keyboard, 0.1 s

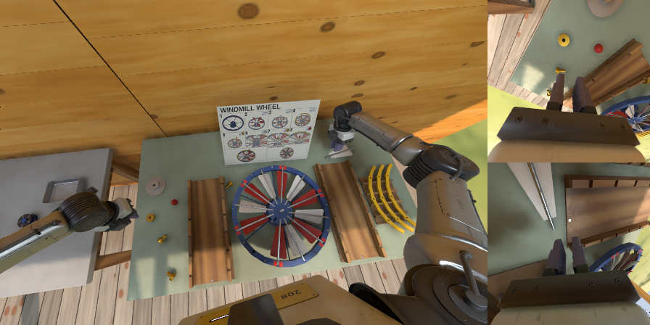R 427 696 350, 14 90 -42, 28 -44 -85, 14. L -391 606 39, 1 100 0, 79 0 62, 18. Base. Head -15 69. Camera 801, 0 93 36, 100 0 0

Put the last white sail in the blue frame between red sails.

R> a2 f19 w3
